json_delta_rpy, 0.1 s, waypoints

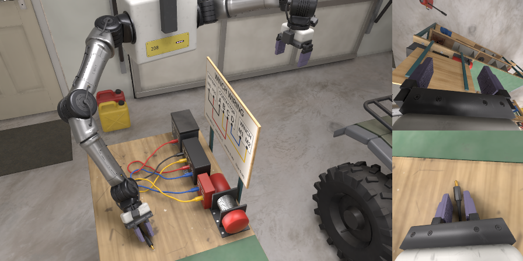R 669 -401 24, 76 6 -65, 8 -100 1, 25. L 578 225 507, 3 -2 -100, 100 5 3, 94. Base. Camera 1232 -548 1026, -63 39 -67, 51 86 1

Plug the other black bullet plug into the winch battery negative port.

{"right": {"position": {"x": -0.5, "y": 0.1, "z": -0.2}, "rotation": {"roll": 0.1, "pitch": -0.4, "yaw": 0.0}, "grip": 0.00}, "left": {"position": {"x": -0.2, "y": -0.1, "z": 0.0}}, "base": {"forward": 0.0, "left": -0.1, "turn_left": 0.0}}
